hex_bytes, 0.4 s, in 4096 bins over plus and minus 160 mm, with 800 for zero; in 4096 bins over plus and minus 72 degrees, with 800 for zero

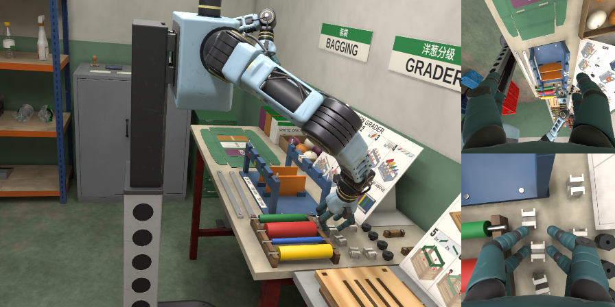R 360 592 1079, -5 90 42, 99 0 12, 26, tips 19 -21 131, 19 21 131, -19 21 131, -19 -22 131. L 149 260 1578, 0 92 -39, 100 0 -1, 112, tips 19 66 131, 19 -66 131, -19 -66 131, -19 66 131. Base. Camera 620, 3 35 94, 100 -10 0

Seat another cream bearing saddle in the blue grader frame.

800800800800800800E018008297F98007CB7F98007CD7F98008307F9800800800800800800000800800800800800800800800800800800800800800800
